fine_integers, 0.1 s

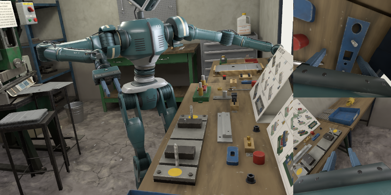R 469 -333 223, 81 1 -59, 1 -100 -1, 38. L 357 696 14, 0 0 -100, 61 80 0, 98. Base. Camera 1437 -571 502, -89 34 -31, 39 91 -12
46892,-33262,22346,-27940,-49,-14184,3809,35684,69639,1433,10019,29747,-34,9787,0,0,0

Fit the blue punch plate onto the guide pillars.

46894,-33259,22345,-27940,-49,-14184,3809,35684,69639,1533,10023,29744,-29,5787,-3,-1,0
